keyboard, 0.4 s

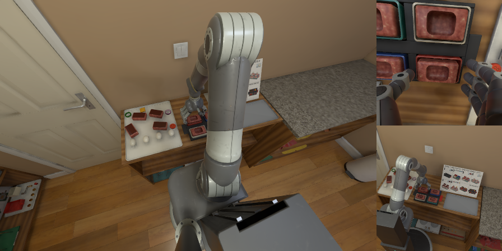R 37 719 545, 0 100 0, -95 0 -30, 105, tips 0 -65 176, 30 64 178, 0 63 178, -30 63 178. Base. Camera 788, 0 84 55, 100 0 0

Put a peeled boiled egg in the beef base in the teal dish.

> a37 r24 s20 x30 thumb 0 9 0 index 0 -16 0 middle 0 -16 0 ring 0 -16 0
